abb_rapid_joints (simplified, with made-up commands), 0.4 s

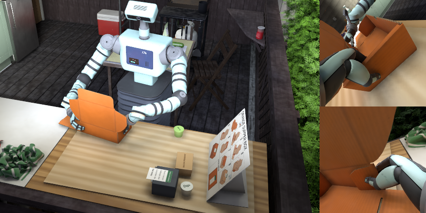R joints 32 27 -18 76 101 -44 29, 584 -108 53, 2 93 -36, 100 -1 2, 2, tips 16 36 103, 15 51 105, 4 51 105. L joints 58 35 -42 70 118 -89 -34, 535 111 47, 1 -4 -100, 2 100 -4, 4, tips 13 -31 102, 15 -47 104, 3 -48 103. Torso joints 305. Base. Camera 1876 839 1263, -77 -29 -56, -38 92 4
T_ROB_R: MoveAbsJ [32.1,27.0,-17.8,75.5,101.0,-44.4,28.9], v10, fine, tool0;
T_ROB_R: g_MoveTo 2.1;
T_ROB_R: Set_thumb [15.9,36.0,102.9];
T_ROB_R: Set_index [15.3,50.5,105.0];
T_ROB_R: Set_middle [4.0,50.8,104.7];
T_ROB_L: MoveAbsJ [57.7,35.5,-41.5,69.7,118.5,-88.8,-34.3], v10, fine, tool0;
T_ROB_L: g_MoveTo 3.9;
T_ROB_L: Set_thumb [13.0,-31.2,102.5];
T_ROB_L: Set_index [15.5,-47.1,103.8];
T_ROB_L: Set_middle [3.1,-48.1,102.5];
Set_torso [304.6];
Set_base [0.0,0.0,0.0];

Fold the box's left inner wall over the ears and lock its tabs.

T_ROB_R: MoveAbsJ [31.0,32.8,-15.7,76.4,104.9,-49.1,28.9], v150, fine, tool0;
T_ROB_R: g_MoveTo 5.5;
T_ROB_R: Set_thumb [14.4,33.0,103.1];
T_ROB_R: Set_index [16.9,53.6,105.0];
T_ROB_R: Set_middle [4.0,53.1,104.3];
T_ROB_L: MoveAbsJ [57.5,35.2,-41.7,69.4,118.1,-88.6,-34.5], v10, fine, tool0;
T_ROB_L: g_MoveTo 0.3;
T_ROB_L: Set_thumb [15.4,-52.7,92.2];
T_ROB_L: Set_index [16.6,-34.9,97.5];
T_ROB_L: Set_middle [3.5,-44.8,101.3];
Set_base [0.0,-0.1,0.0];
